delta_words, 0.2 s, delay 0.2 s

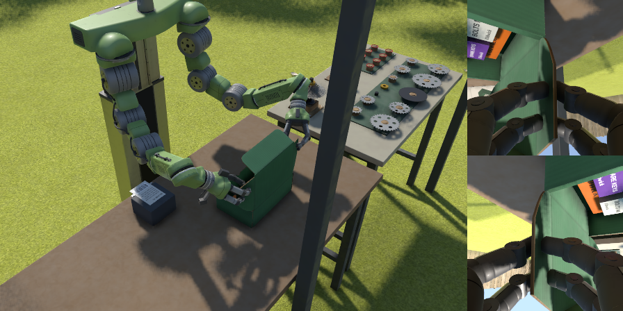R 47 1035 1080, 76 59 27, -37 5 93, 0, tips 19 -10 143, 18 3 140, -18 7 142, -18 -6 142. L 245 1035 1332, -8 60 -80, 99 -5 -14, 0, tips 18 10 142, 18 -3 140, -18 -7 141, -18 6 140. Base. Camera 2002, 1 63 78, 100 -1 0

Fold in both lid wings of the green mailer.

R left 3 away 4 tipaway 0t500520488i500477484m500470480r500527482 L left 5 away 2 tipaway 0t500483491i500523486m500526482r500475484 B500500500
